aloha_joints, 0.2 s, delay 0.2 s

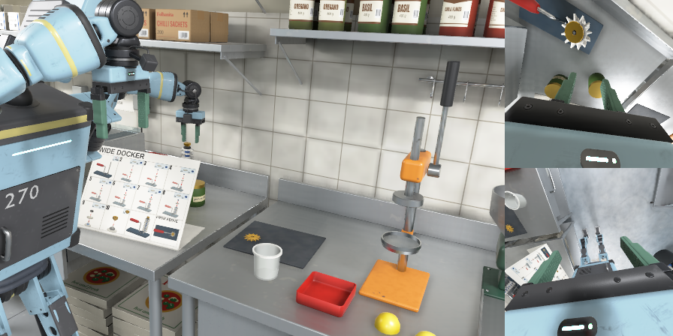R joints 136 12 -79 72 -63 115 -112, 428 -52 491, 0 0 -100, 0 -100 0, 110. L joints 71 129 -77 75 -67 82 -130, 35 792 243, -1 1 -100, 98 22 -1, 46. Torso joints 491. Base. Camera 1030 -730 684, -40 87 -29, 90 43 5
[1.232, 2.251, -1.348, 1.312, -1.173, 1.430, -2.277, 0.42, 2.380, 0.218, -1.374, 1.248, -1.103, 2.013, -1.947, 1.00, 0.491, 0.000, 0.000, 0.000]

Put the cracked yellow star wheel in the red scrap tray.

[1.199, 2.283, -1.309, 1.480, -1.158, 1.396, -2.068, 0.42, 2.380, 0.217, -1.374, 1.249, -1.103, 2.012, -1.946, 1.00, 0.491, 0.000, 0.000, 0.000]
